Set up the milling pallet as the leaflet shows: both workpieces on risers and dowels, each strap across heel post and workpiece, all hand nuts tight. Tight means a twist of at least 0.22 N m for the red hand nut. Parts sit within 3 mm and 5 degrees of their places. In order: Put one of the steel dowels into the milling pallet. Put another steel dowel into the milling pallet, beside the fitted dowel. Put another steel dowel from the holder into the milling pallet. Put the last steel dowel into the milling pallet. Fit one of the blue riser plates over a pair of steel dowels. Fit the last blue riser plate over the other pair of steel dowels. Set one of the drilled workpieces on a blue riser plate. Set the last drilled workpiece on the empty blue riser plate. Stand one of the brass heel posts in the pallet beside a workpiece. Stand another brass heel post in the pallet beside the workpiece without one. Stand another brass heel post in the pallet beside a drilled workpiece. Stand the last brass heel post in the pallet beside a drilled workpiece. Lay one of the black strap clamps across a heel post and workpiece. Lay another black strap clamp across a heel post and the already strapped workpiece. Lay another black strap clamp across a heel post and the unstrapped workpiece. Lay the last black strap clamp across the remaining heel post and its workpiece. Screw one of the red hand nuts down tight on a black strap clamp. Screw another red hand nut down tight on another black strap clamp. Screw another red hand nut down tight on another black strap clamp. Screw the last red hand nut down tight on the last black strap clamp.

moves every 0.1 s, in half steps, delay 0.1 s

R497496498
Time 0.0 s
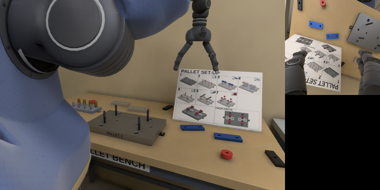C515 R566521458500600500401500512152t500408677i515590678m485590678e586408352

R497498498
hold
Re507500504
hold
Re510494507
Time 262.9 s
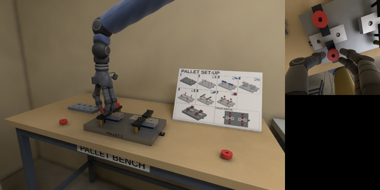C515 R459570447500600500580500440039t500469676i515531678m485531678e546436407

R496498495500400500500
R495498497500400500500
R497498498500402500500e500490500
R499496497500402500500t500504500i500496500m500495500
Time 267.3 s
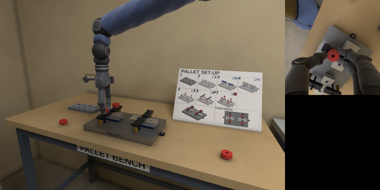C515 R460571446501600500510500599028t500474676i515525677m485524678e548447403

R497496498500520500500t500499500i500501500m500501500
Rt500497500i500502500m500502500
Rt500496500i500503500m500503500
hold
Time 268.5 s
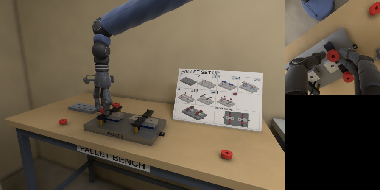C515 R460571447500600500430500571040t500468676i515531678m485530678e548445403

R498498499500404500500e502494497
R497496501502406501500
R497496501501406498500
R498496499501404498500e501492498
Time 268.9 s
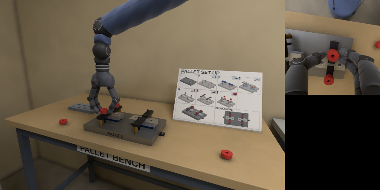C515 R460571447500600500402500518040t500468677i515531678m485530678e548444403

R497498501500402500500
R497498501500400500500e504490498
R497498498500400500500
R497496501500402500500e503492499
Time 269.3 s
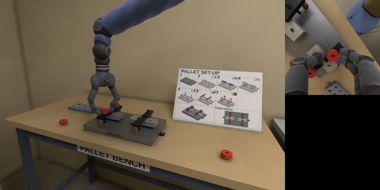C515 R460571447500600500415500448040t500468677i515531678m485530678e548442404

R498496499500402500500
R497498498501400498500
R497496498501400498500
R496496499500400500500e498484503
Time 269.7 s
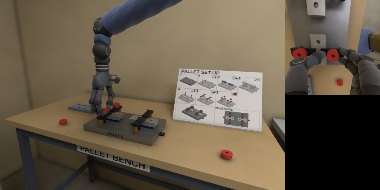C515 R460571447500600500480500402040t500468677i515531678m485530678e547441405

R496498499500402500500
R496498499500402500500
R495498497500400500500e500494500
R497496498502400501500
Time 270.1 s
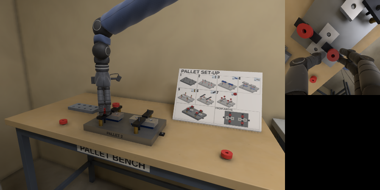C515 R459571447500600500543500409040t500468677i515531678m485530678e546438406

R497496498502402501500e497488501
R496498495500402500500
R495496497500400500500
R498496496500400500500e501492498
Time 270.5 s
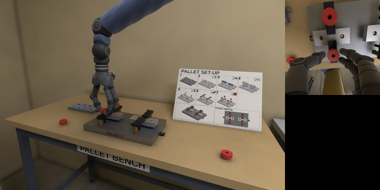C515 R459571447499600500592500461040t500468677i515531678m485530678e546436407

R498498496500400500500
R498498496500402500500e500490500
R498498496500402500500t500506500i500495500m500494500
R498496496500400500500e501490498
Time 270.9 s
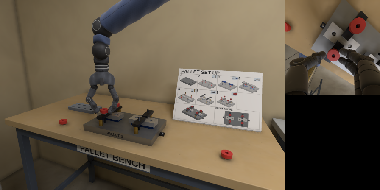C515 R459571447500600499595500532038t500469677i515530678m485529678e545433408

R498496496500404500500t500506500i500495500
R497496498500438500500t500501500i500499500m500499500
R497498498500476500500t500506498i500496499m500495499
Rt500512495i500491497m500490496
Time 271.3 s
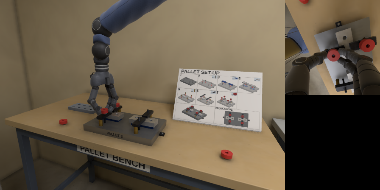C515 R459571447500600499570501571030t500474677i515527678m485526679e544432408

Rt500516494i500487496m500486495
R497496498500504500500
R496496499500536500500t500515495i500487497e502500497
R496496499500574500500t500514495i500489497m500488496
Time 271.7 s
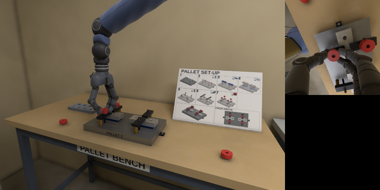C515 R459571447500600499577501564027t500475676i515526678m485525678e544432409

R496496499500594500500t500511496i500491497m500490497
R497496501500600500500t500513496i500490497m500488497e506514492
R497496501500600500500t500515495i500488496m500487496
R497496501500598500500
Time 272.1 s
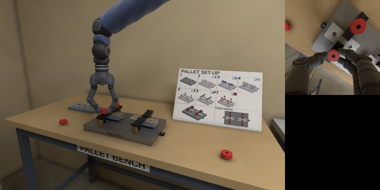C515 R459571447499600499600500498027t500475676i515526678m485525678e545434408

R498496499500598500500e507514490
R498496499501600498500
R498496499501600498500
R498496499500598500500e507512490
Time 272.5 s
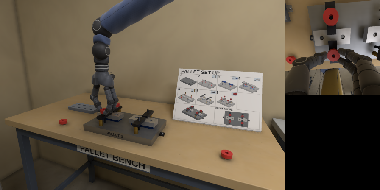C515 R459571447500600500574500432027t500475676i515526678m485525678e546437407

R499496497500598500500
R499496497500598500500e507508490
R499496497500600500500
R499496497500600500500
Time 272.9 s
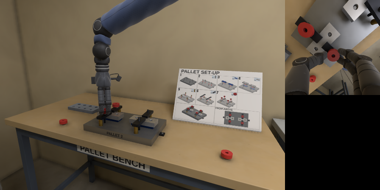C515 R460571448499600500501500400027t500475676i515525678m485524678e547439405

R498496496500598500500e506510492
R498496496500598500500
R498496496500598500500
R499496494500600500500
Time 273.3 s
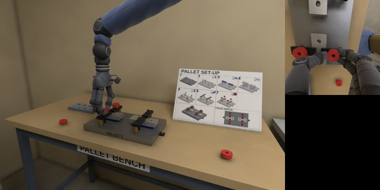C515 R460571448500600501442500419027t500475676i515525677m485524678e548441404

R499496494500600500500e506508492
R496496495499598502500
R496496495499598502500
R496496495500598500500e504510493
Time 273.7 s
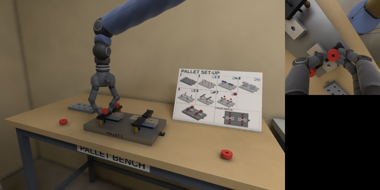C515 R460571447500600501401500487027t500475676i515525677m485524678e548444403

R496496495498598499500
R496496495500598500500e503504495
R493496496500600500500
R493496496499598502500
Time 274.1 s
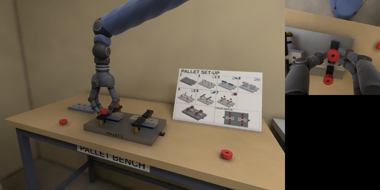C515 R460571447501600500417501556027t500475676i515525677m485524678e548445403

R495496497499598502500e507510490
R495496497500598500500
R493496496500600500500
R494496498500600500500e506510492
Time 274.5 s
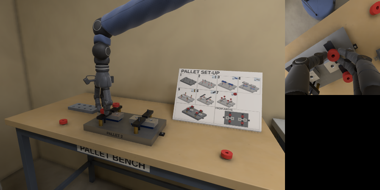C515 R460571446501600500467501594027t500475676i515525677m485524678e548447403

R494496498500598500500t500514495i500491497m500489496
R494496498500572500500t500506498i500496499m500495499
R496496499502538501500t500499500i500501500m500501500e502500494
R496496499502514501500t500498500i500501500m500501500
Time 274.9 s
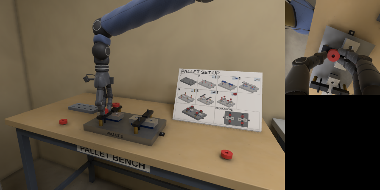C515 R460571446500600499518501598029t500474676i515526678m485525678e548448402

Rt500497500i500503500m500503500
Rt500497500i500504500m500504500
Rt500497500
R498498499500498500500t500497500i500501500
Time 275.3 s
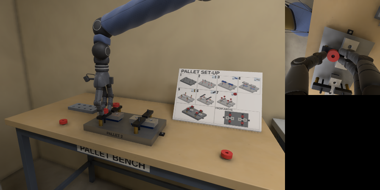C515 R459571447500600500520500598037t500470677i515530678m485529678e548447402

R499498497501470498500
R499496497501432498500i500501500m500501500
R499496497500408500500e503492495
R498498499500402500500
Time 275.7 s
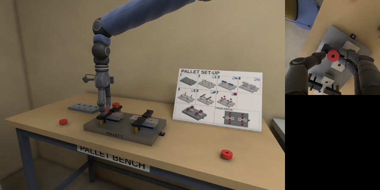C515 R460571446500600500479500598039t500468677i515530678m485530678e549447402

R498498499500402500500
R498496499500402500500e502492497
R500496500501400498500
R497496501501400498500
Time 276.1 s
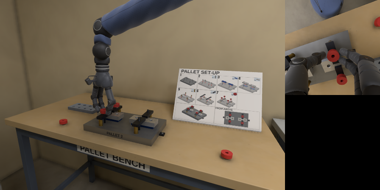C515 R460571447500600500419500559040t500468677i515531678m485530678e548445403

R498498499500402500500
R498498499500402500500
R498498499500402500500e500484500
R497496501501402498500
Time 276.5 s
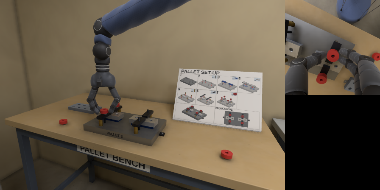C515 R460571447500600500400500490040t500468677i515531678m485530678e548444403

R496496502501402498500
R496498499500400500500e503492499
R497498498500400500500
R498496499500402500500
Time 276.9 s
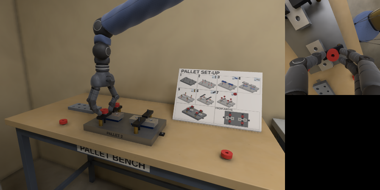C515 R460571447500600500432500426040t500468677i515531678m485530678e547441404

R496496499500402500500
R496496499500402500500e498488503
R497498498501402498500
R496496499503400499500
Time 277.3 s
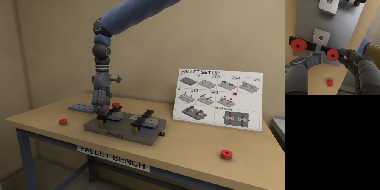C515 R459571447500600500507500400040t500468677i515531678m485530678e547439405

R495498497500400500500e500492500
R497496498500402500500
R497498498500402500500
R498498496500402500500e501490498
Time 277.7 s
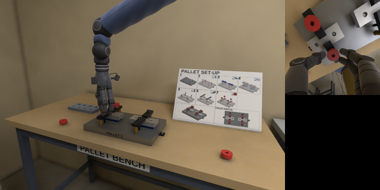C515 R459571447500600500565500424040t500468677i515531678m485530678e546438406

R497496498500402500500
R495496497500402500500t500505500i500496500m500494500
R496498495500400500500e500488500
R498498496500410500500t500505500i500496500
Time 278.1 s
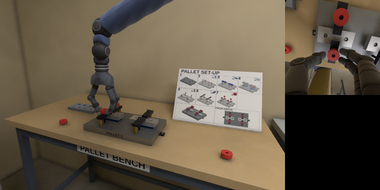C515 R459571447500600499600500495032t500472677i515528678m485526678e545435408

R498496499500446500500t500502500i500501500m500499500
Rt500504498i500497499m500496498
R497498498500498500500t500510496i500492498m500491497
Rt500516494i500487496m500487495
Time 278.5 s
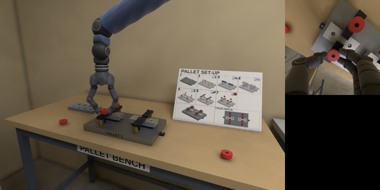C515 R459571447500600499599500511029t500474676i515527678m485525678e545434408

R497496498500508500500t500518493i500486496m500485495
R498496499500544500500t500517494i500488496
R498496499500578500500t500513495i500490497m500488496e507512490
R498496499501594498500t500514495i500489497m500487496
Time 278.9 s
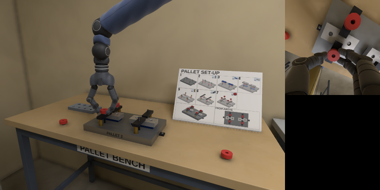C515 R459571447500600499598500481027t500475676i515526677m485524677e545435408

R498496499501596498500t500517494i500487497m500486496
R498496499500596500500t500519493i500486496m500484495
R498496499500598500500t500520492i500485495m500483494
R498496499500598500500
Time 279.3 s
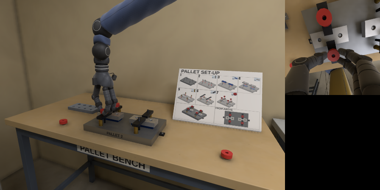C515 R459571447500600500555500416027t500475676i515525677m485524678e546439406

R499496497500596500500
R499496497500596500500e503498495
R499496497500596500500
R499496497500596500500
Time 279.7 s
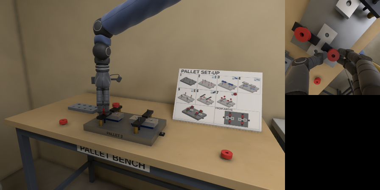C515 R460571448499600500488500401027t500475676i515525677m485523677e547440405

R499496497500596500500e507510490
R498496496500598500500
R498496496500598500500
R499496494500596500500e506506492
